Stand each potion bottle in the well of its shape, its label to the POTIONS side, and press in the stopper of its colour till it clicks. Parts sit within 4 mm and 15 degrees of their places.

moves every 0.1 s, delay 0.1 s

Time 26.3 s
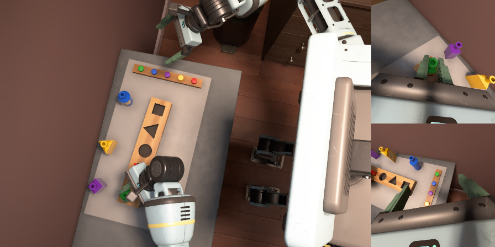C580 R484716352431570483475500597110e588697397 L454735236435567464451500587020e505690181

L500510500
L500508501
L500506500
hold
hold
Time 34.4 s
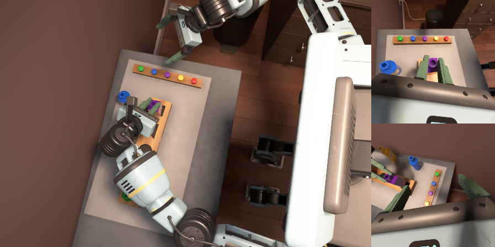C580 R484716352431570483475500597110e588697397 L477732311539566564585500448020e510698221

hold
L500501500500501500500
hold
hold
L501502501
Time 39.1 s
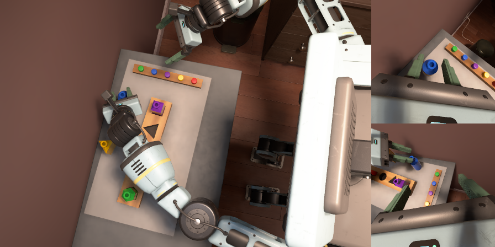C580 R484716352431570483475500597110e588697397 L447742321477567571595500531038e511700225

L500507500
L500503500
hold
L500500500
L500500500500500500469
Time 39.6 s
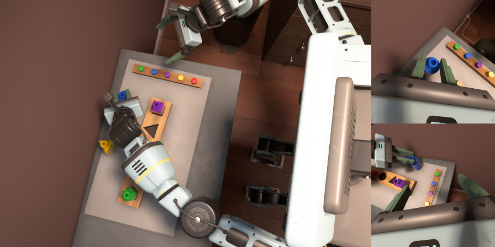C580 R484716352431570483475500597110e588697397 L447744321477567571595500531031e512701226

L500500500
hold
hold
L500499500
L500494500
L500488499500499500500
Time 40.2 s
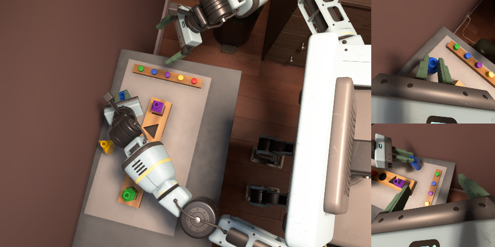C580 R484716352431570483475500597110e588697397 L447744321477567571595500531020e511701226

L501485495500495500500
L504485489500490500500e488480473
L506486483500487500500e488472466
L508490478500485500500e490468468
L510493475500484499500e493473470
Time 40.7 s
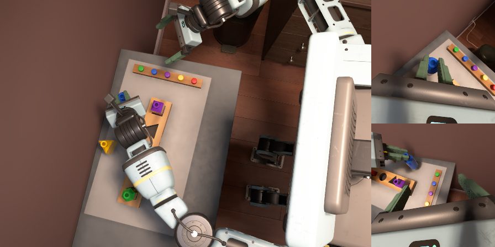C580 R484716352431570483475500597110e588697397 L448737316466566567589501545020e506689212

L511492473500483499500e496475472
L511494471500482499500
L511494470500481500500
L511494470500480500500
L511494469500480500500
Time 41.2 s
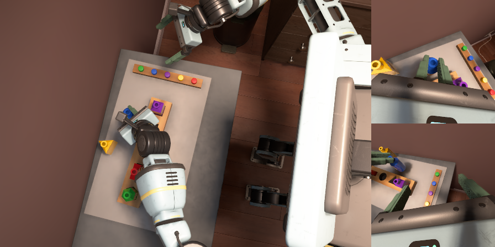C580 R484716352431570483475500597110e588697397 L454733300446566552570500571020e505679199

L511496469500480500500
L512497469500480500500
L512498469500480500500e500493491
L512499469500480500500e500493494
L511502472500482500500
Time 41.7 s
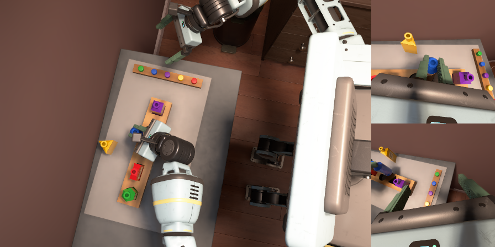C580 R484717352431571483475500597110e588697397 L461732283431566530540500592020e505676192

L508503477500485500500
L506506484500489499500
L504506491500492499500
L502504496
hold
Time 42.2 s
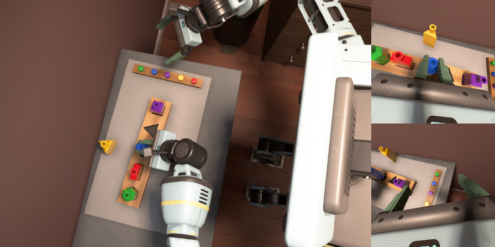C580 R484716352431570483475500597110e588697397 L465734274427566515519500598020e505678192

hold
L499503499
L499506499
L499508499
L500508500
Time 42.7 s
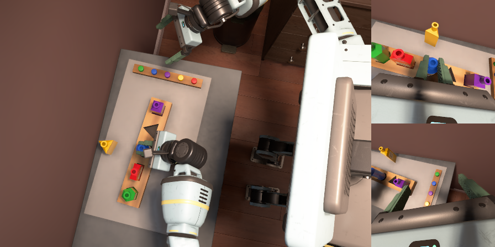C580 R484716352431570483475500597110e588697397 L464736274427567514519500598020e505679192

L500510500
L500511500
L500509500e500501504
L500505500e500500501
Le500500501
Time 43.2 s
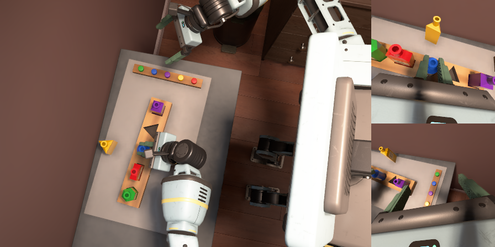C580 R484716352431570483475500597110e588697397 L464741274427566514519500598020e505681193

hold
hold
hold
L500500500500500500521
hold
hold
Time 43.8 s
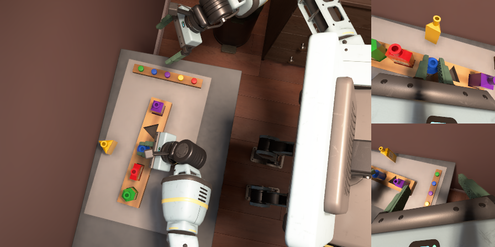C580 R484716352431570483475500597110e588697397 L464741274427567514519500598036e505681193

hold
L501499500
L501494500
L497488500
L484484502
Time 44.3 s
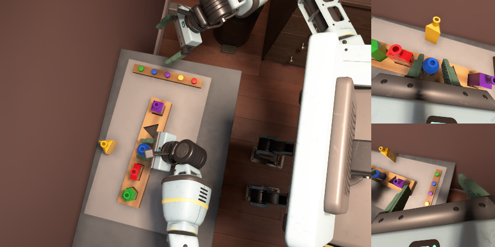C580 R484716352431570483475500597110e588697397 L464738274427566514519500598041e505680192

L470485504500499500500
L457489506499498500500e500499512
L449494507e500501517
L452499507500499500500e500506518
L460503505501498500500e500508519
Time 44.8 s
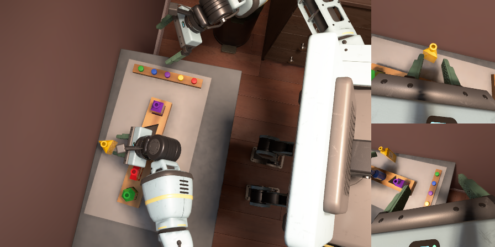C580 R484716352431570483475500597110e588697397 L442733277427567512517501599041e505680198

L471507504e500510516
L481508503
L491505502
hold
L500500500
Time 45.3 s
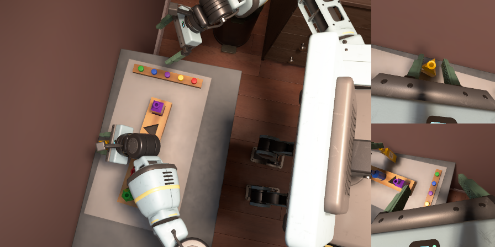C580 R484716351431570483475500597110e588697397 L433736278427567511515500599041e505683203

hold
L500502500
L500507500
L501513500499500500489
L501513500
L500508500500500500500
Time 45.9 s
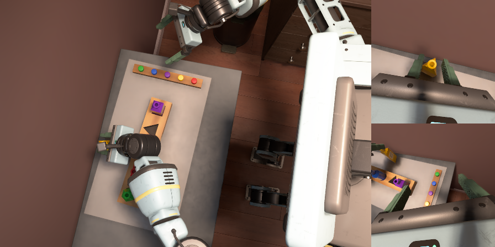C580 R484716352431570483475500597110e588697397 L433740278427567511515501599030e505686204

L500503500
L500501499
hold
L500500500500500500469
hold
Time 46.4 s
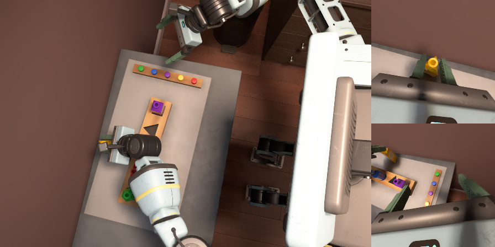C580 R484716352431570483475500597110e588697397 L433741277426567511515500599028e505686204

hold
hold
R501501499500500499460 L500499500
R505509495500500499460 L500494500
R509519490500499500460 L500489500500501500500
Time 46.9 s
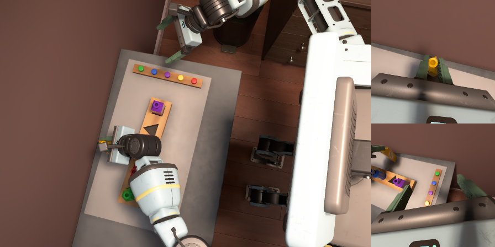C580 R485718351432571483475500597090e588697397 L433741278427567511515500599020e505686204

R513531486500498500460 L502487501500506500500
R516539482500497499467 L505489502500511500500
R517545481500497499500 L508492503500515500500
R516547482500497499500 L510493505501518500500
R513543486500497499500 L512493505501518500500e500492480
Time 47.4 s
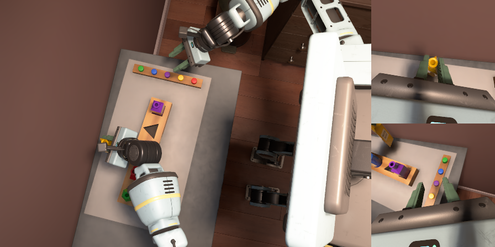C580 R493739342433572480471500596042e593703398 L436735279431567527536500593020e505683195

R510538489500497500500 L513494505500518500500
R506530493500498500500e501506499 L513495506500518500500
R503520497 L513496506500518499500
R501509500 L513496505500519499500
R501503500 L513497505500519500500
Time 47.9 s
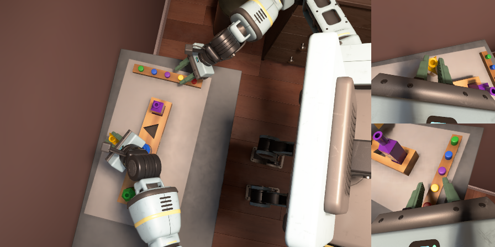C580 R495753339434572478468500595042e594707397 L443733282444567549566500575020e505680187

R500500500 L514497506500518500500
L514497506500518500500
L513497506500519500500
L513498505500519500500
L514498505500518500500
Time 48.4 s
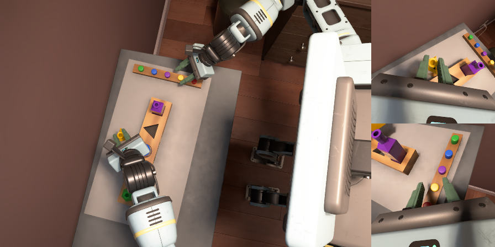C580 R495753339434572478468500595042e594707397 L450731285464567565587500549020e505682182

R500500500 L514498505500518500500
L514497505500519500500
L514498505500519500500
L514498506501519500500
L514498506501519500500
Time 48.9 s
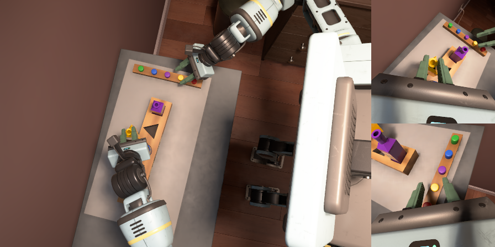C580 R495753339434572478468500595042e594707397 L458730288488567573599500517020e505690183

L514499505500519500500
L514499505500519500500
L514499505500519500500
L514499505501518500500
L514500505501518500500
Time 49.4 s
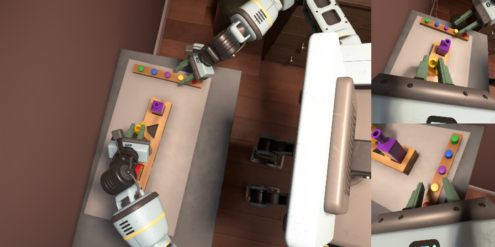C580 R495753339434572478468500595042e594707397 L465730291514567573598499482020e505696190

L514500504500518501500
L512501504500516501500
L510502503500514500500
L507503502500510499500
L504503501500507500500
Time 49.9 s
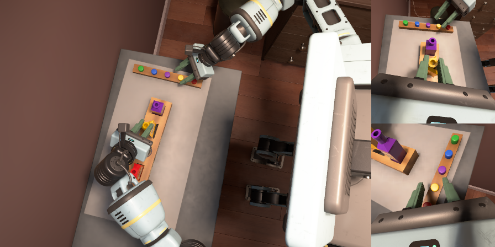C580 R495753339434572478468500595042e594707397 L471731293533567566589500455020e505697199

L502502501
L500500500500501500500
hold
hold
L500503501
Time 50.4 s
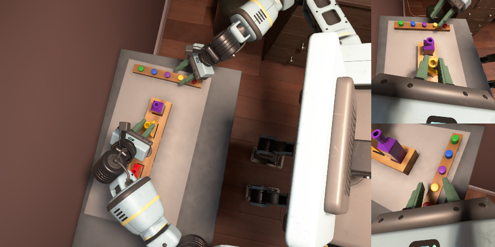C580 R495753339434572478468500595042e594707397 L472732293535567565588500452020e505697201

L500506501
L500508501
L500509500
L501510500
L501511500
